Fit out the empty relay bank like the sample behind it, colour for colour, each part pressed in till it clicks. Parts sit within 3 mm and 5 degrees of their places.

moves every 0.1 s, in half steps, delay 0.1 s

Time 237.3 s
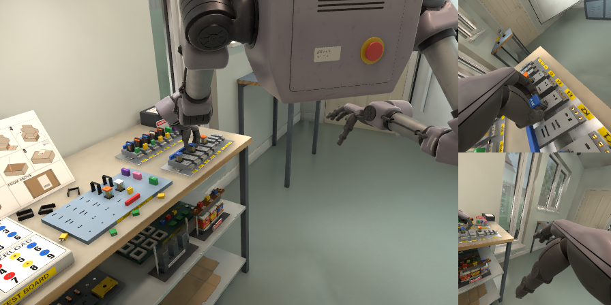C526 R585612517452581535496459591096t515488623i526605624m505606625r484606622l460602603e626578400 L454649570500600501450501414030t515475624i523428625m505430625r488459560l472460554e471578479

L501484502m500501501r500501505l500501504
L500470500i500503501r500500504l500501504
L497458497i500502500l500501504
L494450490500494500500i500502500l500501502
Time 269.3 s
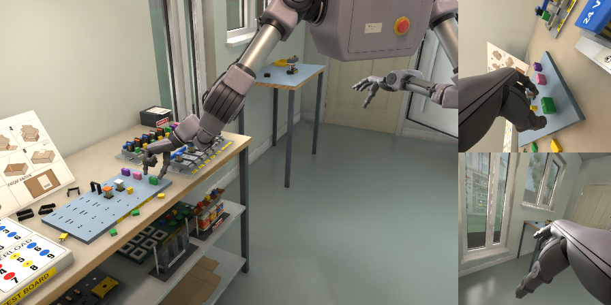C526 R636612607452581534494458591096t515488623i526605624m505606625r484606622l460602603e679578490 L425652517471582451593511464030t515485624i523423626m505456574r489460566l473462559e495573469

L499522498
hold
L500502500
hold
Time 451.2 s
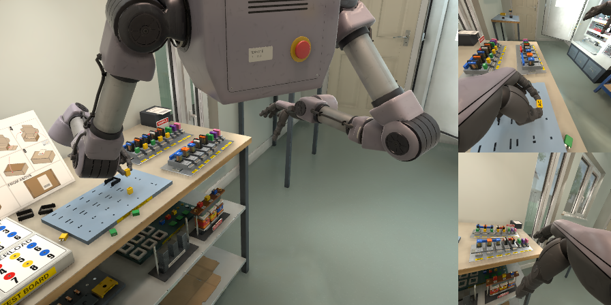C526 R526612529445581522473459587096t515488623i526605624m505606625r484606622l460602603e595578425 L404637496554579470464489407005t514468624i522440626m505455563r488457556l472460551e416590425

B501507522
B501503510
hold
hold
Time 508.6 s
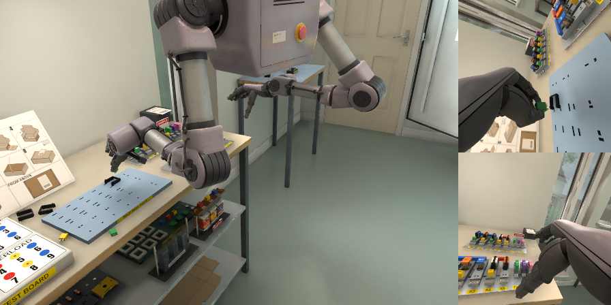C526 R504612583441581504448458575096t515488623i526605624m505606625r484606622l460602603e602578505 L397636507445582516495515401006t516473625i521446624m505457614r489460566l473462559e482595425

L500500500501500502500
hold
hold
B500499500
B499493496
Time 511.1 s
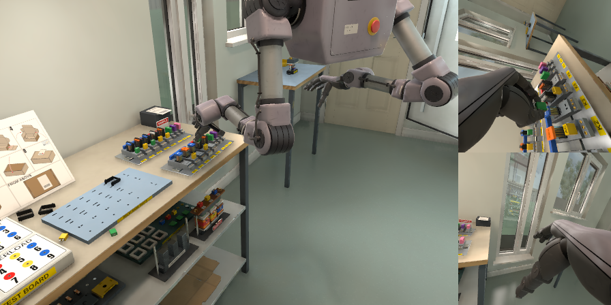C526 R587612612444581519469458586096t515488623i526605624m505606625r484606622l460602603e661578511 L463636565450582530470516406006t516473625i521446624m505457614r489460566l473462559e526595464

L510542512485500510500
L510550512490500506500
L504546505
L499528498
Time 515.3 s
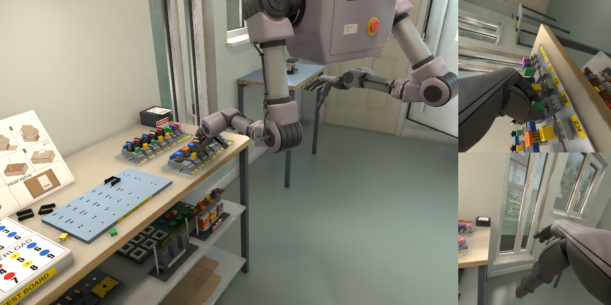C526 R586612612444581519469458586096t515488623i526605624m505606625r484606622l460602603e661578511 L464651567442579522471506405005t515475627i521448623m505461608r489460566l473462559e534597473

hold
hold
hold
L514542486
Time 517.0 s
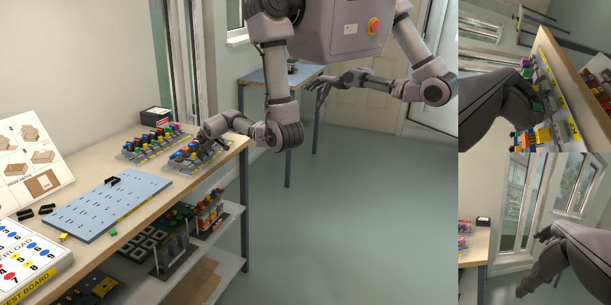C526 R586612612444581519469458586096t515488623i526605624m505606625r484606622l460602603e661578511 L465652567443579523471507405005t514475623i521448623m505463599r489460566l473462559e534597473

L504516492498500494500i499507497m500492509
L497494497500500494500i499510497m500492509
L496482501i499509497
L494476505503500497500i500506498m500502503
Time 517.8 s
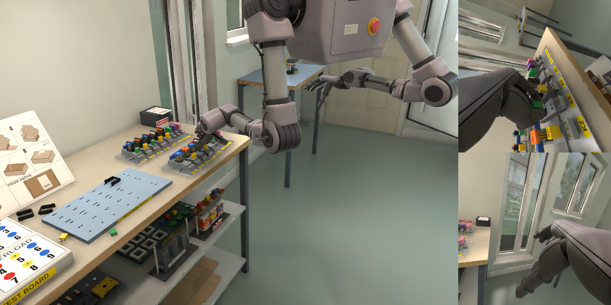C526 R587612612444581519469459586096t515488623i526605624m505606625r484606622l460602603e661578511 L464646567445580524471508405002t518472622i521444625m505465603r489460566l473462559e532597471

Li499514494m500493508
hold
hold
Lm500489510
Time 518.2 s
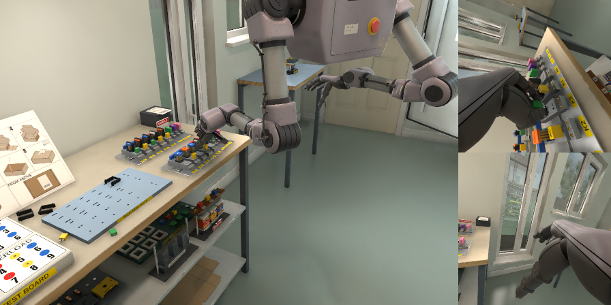C526 R587612612444581519469459586096t515488623i526605624m505606625r484606622l460602603e661578511 L464646567445580524471509405002t518471622i521444625m505465605r489460566l473462559e532597471

Lm500489510
Lt501488496m500488510
Li499517493m500488510
Lt501490497
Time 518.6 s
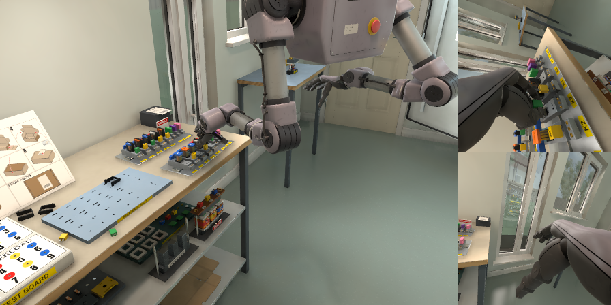C526 R587612612444581519469459586096t515488623i526605624m505606625r484606622l460602603e661578511 L464646567445580524471508405002t518469622i521442626m505463606r489460566l473462559e532597471

L500498500t501491497m500488510
L499486498497498500500
L492472494494492500500
L473470483486474496500
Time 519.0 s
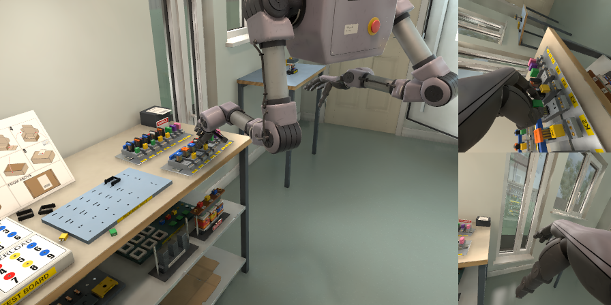C526 R587612612444581519469459586096t515488623i526605624m505606625r484606622l460602603e661578511 L463644566445580522472507404002t519469621i521441626m505463607r489460566l473462559e532597471

L453476469481454495500
L441484458479442500500
L437492453482438507500
L434498449489438515500
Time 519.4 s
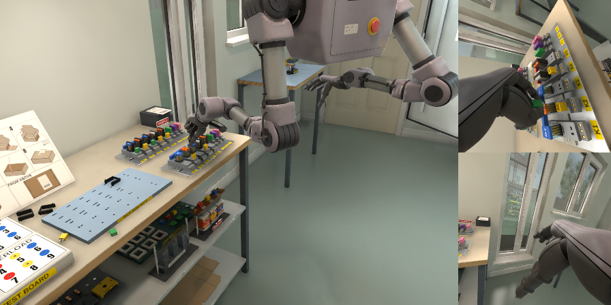C526 R587612612444581519469458586096t515488623i526605624m505606625r484606622l460602603e661578511 L452639557444582490509494401002t519469621i521441626m505462607r489460566l473462559e531598476

L432502447495440522500
L434506446502450527500
L438508448509460529500
L443512451513470531500
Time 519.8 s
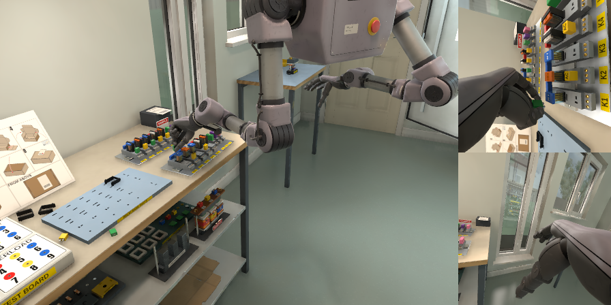C526 R587612612444581519469459586096t515488623i526605624m505606625r484606622l460602603e661578511 L438640545438572469546500411002t519469621i521441626m505462607r489460566l473462559e526598474

L449514454517478530500
L453518456517486527500
L453520456518494524500
L456524456520498520500
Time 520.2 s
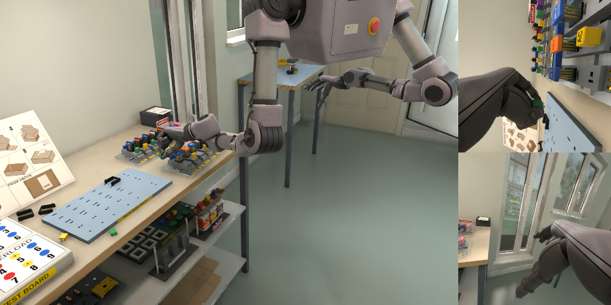C526 R587612612444581519469459586096t515488623i526605624m505606625r484606622l460602603e661578511 L428643536429563469553520418002t519469621i521441626m505462607r489460566l473462559e517595465

L458530459520502517500
L463540466517504514500
L470550470513506510500
L482546484509504505500
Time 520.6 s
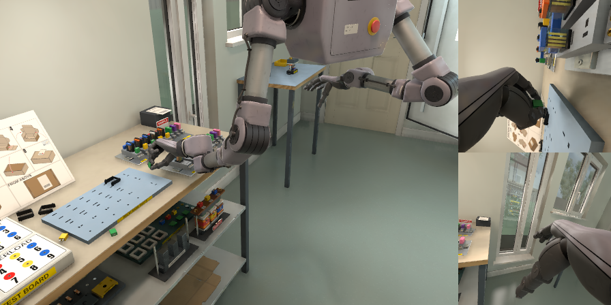C526 R587612612444581519469459586096t515488623i526605624m505606625r484606622l460602603e661578511 L420651529422558478548535420002t519469621i521441626m505462607r489460566l473462559e507592459

L493538495
L500522503
L501512502
hold
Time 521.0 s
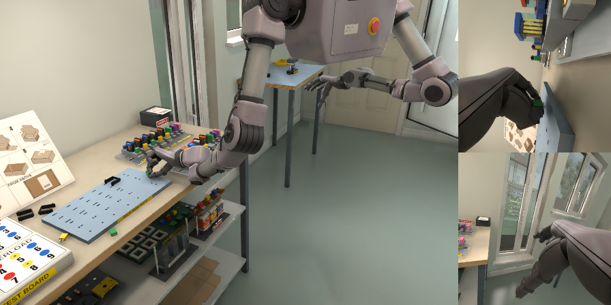C526 R587612612444581519469458586096t515488623i526605624m505606625r484606622l460602603e661578511 L419656528421558480548537420002t519469621i521441626m505462607r489460566l473462559e505592461

hold
hold
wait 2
Lt500496499i499509497m500498502
Lt500499500i500501500m500499500
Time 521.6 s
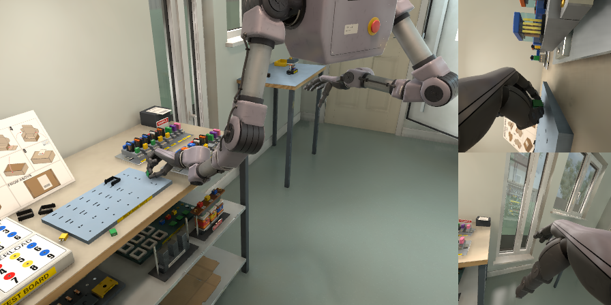C526 R587612612444581519469459586096t515488623i526605624m505606625r484606622l460602603e661578511 L419656528421558480548537420002t519469621i521441626m505462607r489460566l473462559e505593462

Lt500501500i500499500m500499500
Lm500500501
Lt500501500i500500499m500500501
Lt500501500i500499500m500500499
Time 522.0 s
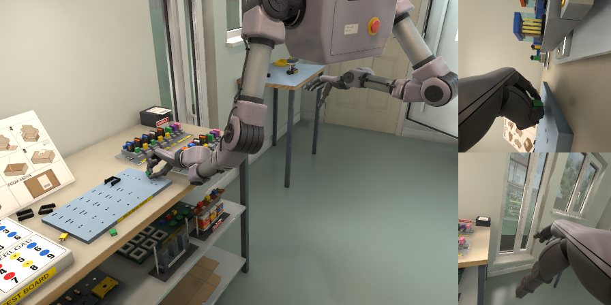C526 R587612612444581519469459586096t515488623i526605624m505606625r484606622l460602603e661578511 L419656528421558480548537420004t518470622i522439626m505463606r489460566l473462559e505593462

Lt499506501i501493499m500500484
Lt498506502m500497474
Lt497504502i500496499
Li500499500m500496489
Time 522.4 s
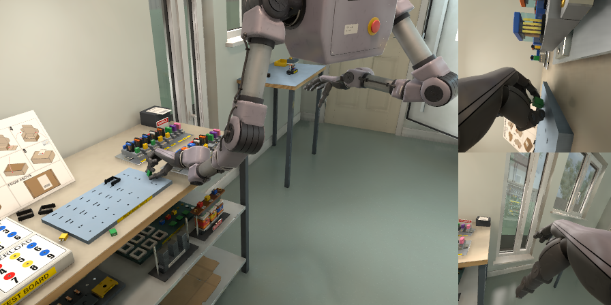C526 R587612612444581519469459586096t515488623i526605624m505606625r484606622l460602603e661578511 L419656528421558480548537420013t517475623i522433625m505462585r489460566l473462559e505593462

Lt499500501m500497494
Lm500497495
L500490500t500498500
L500476500m500499498
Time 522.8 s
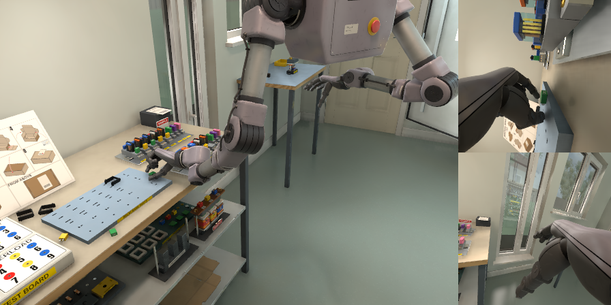C526 R587612612444581519469459586096t515488623i526605624m505606625r484606622l460602603e661578511 L419656528421558480548537420016t515476624i522433625m505457576r489460566l473462559e506592461

L510458502502500493500t500498500
L525442508504502483500
L543438517508504475500
L555446522510504468500
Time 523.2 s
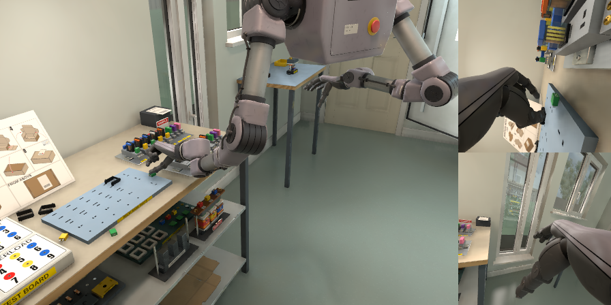C526 R587612612444581519469459586096t515488623i526605624m505606625r484606622l460602603e661578511 L422647529426565482550535421014t515474624i522433625m505457574r489460566l473462559e509590455

L562458524510504463500
L566466526511506460500
L569472526511506457500
L577476529513506450500
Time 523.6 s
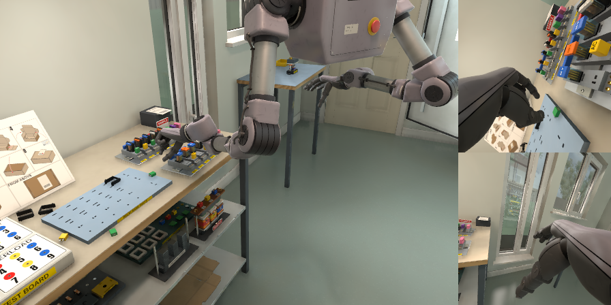C526 R587612612444581519469459586096t515488623i526605624m505606625r484606622l460602603e661578511 L436639534445583490555527421014t515474624i522433625m505457574r489460566l473462559e518590452

L585480533515508446500
L592484535516508442500
L592488535515508440500
L596492537515510437500
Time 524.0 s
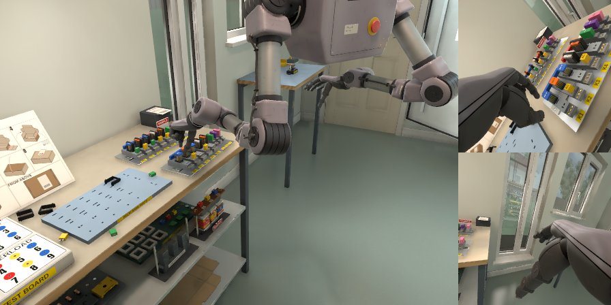C526 R587612612444581519469459586096t515488623i526605624m505606625r484606622l460602603e661578511 L455635542481598502559513420014t515474624i522433625m505457574r489460566l473462559e522590453

L593498537517510439500
L592504535517508439500
L592510535517508436500
L593516537517508436500
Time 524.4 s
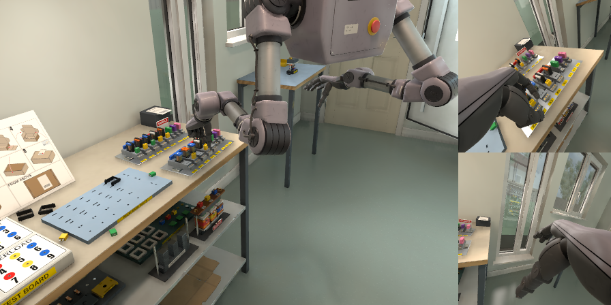C526 R587612612444581519469459586096t515488623i526605624m505606625r484606622l460602603e661578511 L477635550524596514556498417014t515474624i522433625m505457574r489460566l473462559e521591453

L581524531513506444500
L559530524511504460500
L534528513507502474500
L511516504
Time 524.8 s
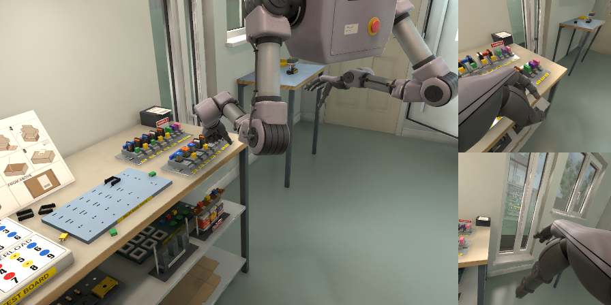C526 R587612612444581519469458586096t515488623i526605624m505606625r484606622l460602603e661578511 L494639556556580520549488414014t515474624i522433625m505457574r489460566l473462559e521592456

L500506500
hold
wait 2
L498502501
hold
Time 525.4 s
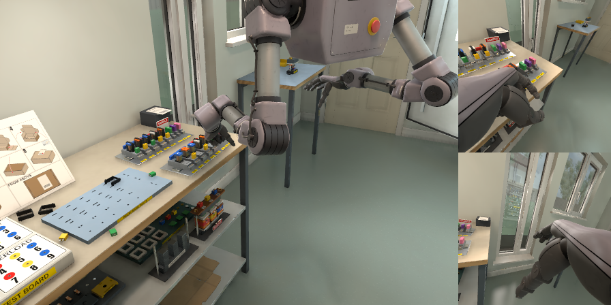C526 R587612612444581519469459586096t515488623i526605624m505606625r484606622l460602603e661578511 L494640556558579521549487414014t515474624i522433625m505457574r489460566l473462559e521592456

L500502500
hold
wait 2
B500503500
B501510500
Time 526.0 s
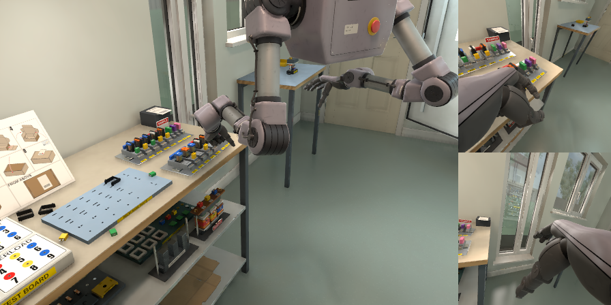C526 R587612612444581519469458586096t515488623i526605624m505606625r484606622l460602603e661578511 L494640557558579521549487414014t515474624i522433625m505457574r489460566l473462559e521592456

B503521500
B504532500
B506542500
B507551500
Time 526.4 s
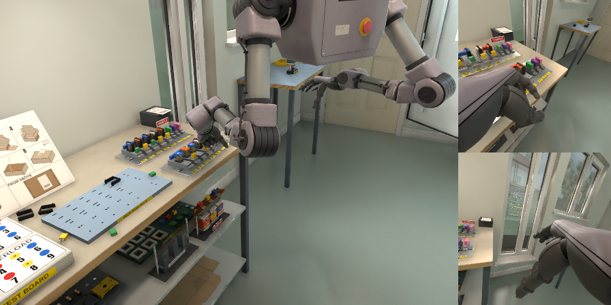C526 R576612607444581519469459586096t515488623i526605624m505606625r484606622l460602603e650578507 L483640552558579521549487414014t515474624i522433625m505457574r489460566l473462559e510592452

B507558500
B508564500
B509567500
B509568499
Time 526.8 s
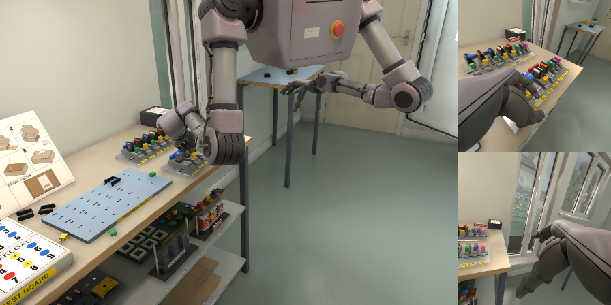C526 R552612597444581519469459586096t515488623i526605624m505606625r484606622l460602603e626578496 L459640541558579521549487414014t515474624i522433625m505457574r489460566l473462559e486592441

B509568499
B509567500
B508564500
B508560500
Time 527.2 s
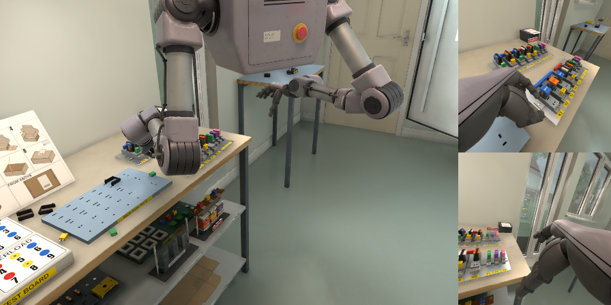C526 R525612586444581519469458586096t515488623i526605624m505606625r484606622l460602603e600578485 L433640531558579521549487414014t515474624i522433625m505457574r489460566l473462559e460592430

B507552500
B506543500
B504534500
B503523500
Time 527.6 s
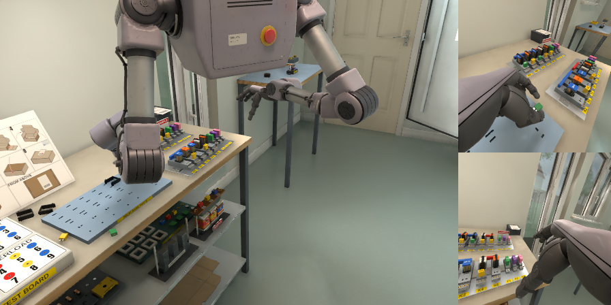C526 R508612578444581519469459586096t515488623i526605624m505606625r484606622l460602603e582578478 L415640523558579521549487414014t515474624i522433625m505457574r489460566l473462559e442592423

B501512500
hold
hold
hold
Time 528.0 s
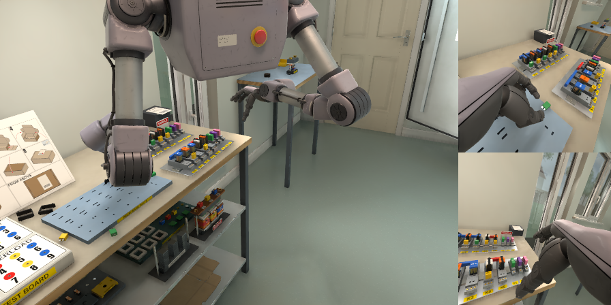C526 R505612577444581519469459586096t515488623i526605624m505606625r484606622l460602603e579578476 L412640522558579521549487414014t515474624i522433625m505457574r489460566l473462559e439592421

hold
hold
hold
L497498500t500501500i500499500
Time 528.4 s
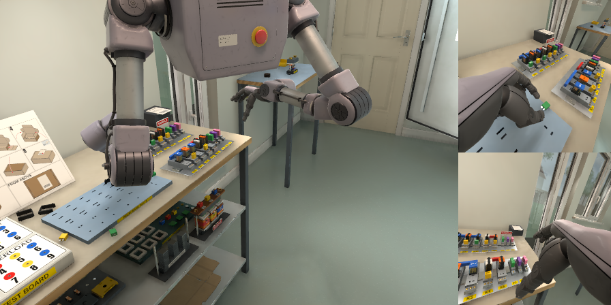C526 R505612577444581519469459586096t515488623i526605624m505606625r484606622l460602603e579578476 L412640522558579521549487414014t515474624i522433625m505457574r489460566l473462559e439592422

L483486496497494505500
L461472488492484509500
L425470476484470518500
L398476468477460525500
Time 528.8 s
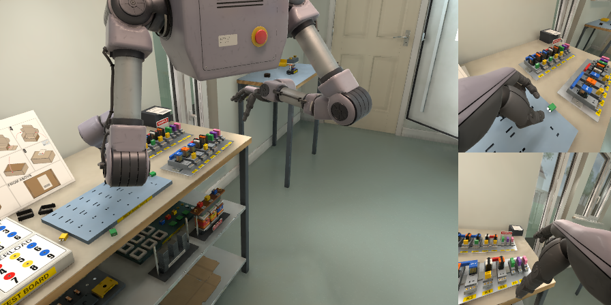C526 R505612577444581519469459586096t515488623i526605624m505606625r484606622l460602603e579578476 L404636519550584522559485421015t515475624i522432625m505457574r489460566l473462559e436590419

L382482466473454530500
L377488465474452532500
L378496467474452532500
L378502467473450533500
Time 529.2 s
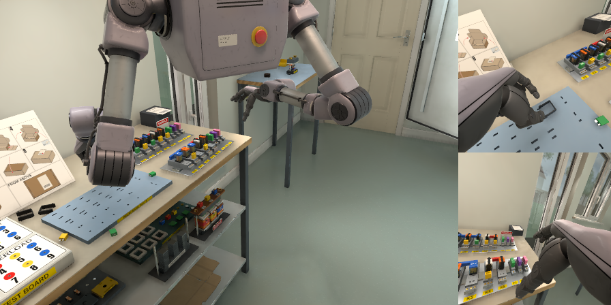C526 R505612577444581519469459586096t515488623i526605624m505606625r484606622l460602603e579578476 L378634512524595518584488447015t515475624i522432625m505457574r489460566l473462559e428590419

L376508468472450532500
L385516469473454530500
L406524475479462525500
L439528483486474517500
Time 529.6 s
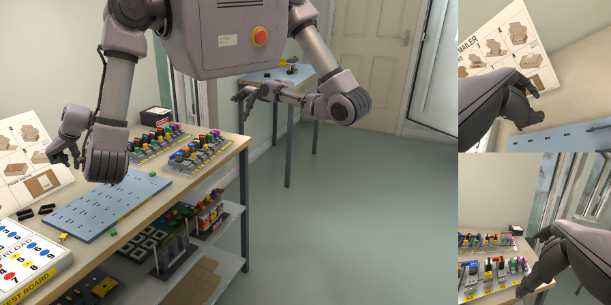C526 R505612577444581519469458586096t515488623i526605624m505606625r484606622l460602603e579578476 L354636505501600505597500478015t515475624i522432625m505457574r489460566l473462559e423593428

L472520492492488509500
hold
hold
hold
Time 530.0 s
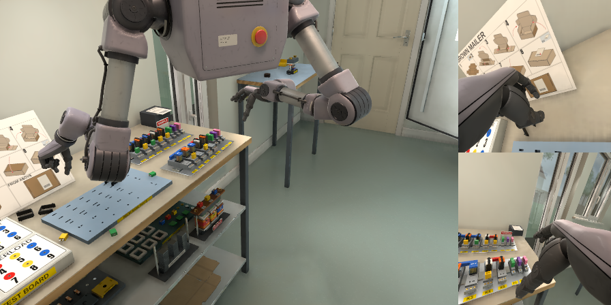C526 R505612577444581519469459586096t515488623i526605624m505606625r484606622l460602603e579578476 L350639504497600502598504483015t515475624i522432625m505457574r489460566l473462559e423594431

hold
hold
L503500500
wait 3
B500499499
B496494495
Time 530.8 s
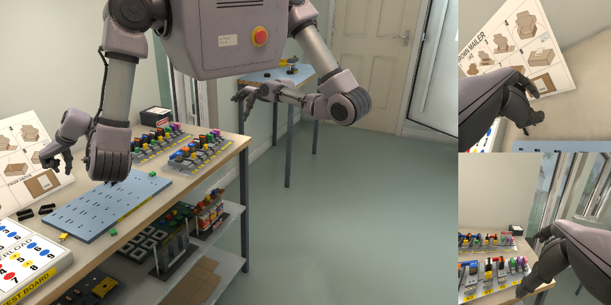C526 R505612577444581519469459586096t515488623i526605624m505606625r484606622l460602603e579578476 L351639504497600502598504483015t515475624i522432625m505457574r489460566l473462559e423594431

B489484487
B481472478
B473461470
B468454463
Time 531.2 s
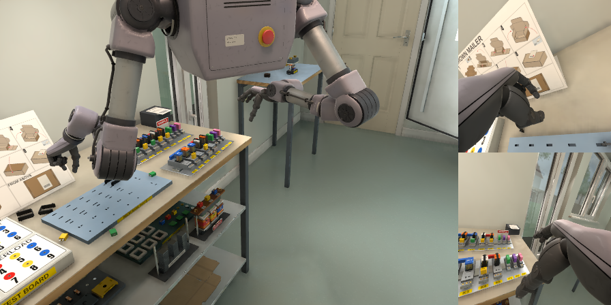C526 R519612576445581522473459587096t515488623i526605624m505606625r484606622l460602603e591578471 L361639510497600502598503478015t515475624i522432625m505457574r489460566l473462559e433594435

B463449458
B462447456
B463449458
B467454462
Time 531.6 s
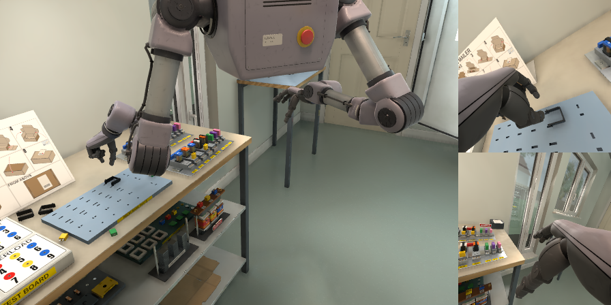C526 R557612569448581528484459590096t515488623i526605624m505606625r484606622l460602603e616578456 L393639523497600502594503467015t515475624i522432625m505457574r489460566l473462559e454594439

B471459467
B478468474
B485479482
B493491492
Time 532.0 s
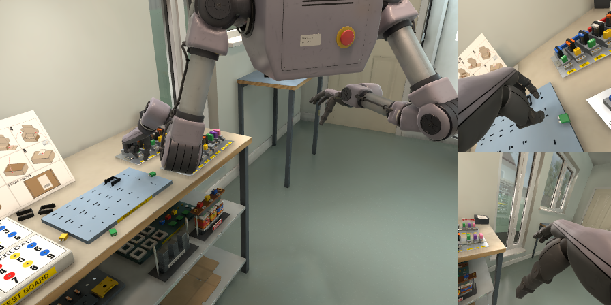C526 R584612561451581533492459591096t515488623i526605624m505606625r484606622l460602603e631578444 L416639530497600502591503458015t515475624i522432625m505457574r489460566l473462559e469594441

hold
hold
hold
hold
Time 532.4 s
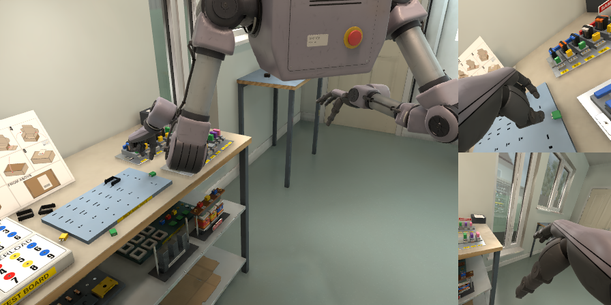C526 R586612560451581533492458591096t515488623i526605624m505606625r484606622l460602603e631578444 L417639530497600502591504458015t515475624i522432625m505457574r489460566l473462559e469594441

hold
hold
L508522504
L516546507500498500500
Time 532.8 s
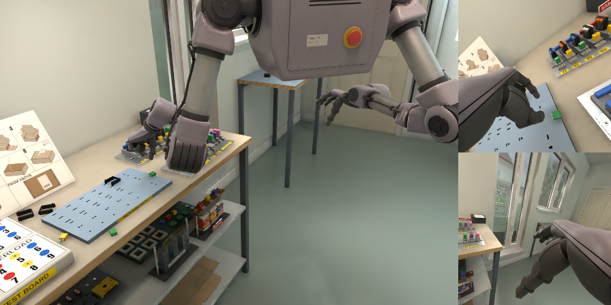C526 R586612560451581533492458591096t515488623i526605624m505606625r484606622l460602603e631578444 L417639530497600503591504458015t515475624i522432625m505457574r489460566l473462559e470595441

L518568506
L511576504
L503562500
L501544502
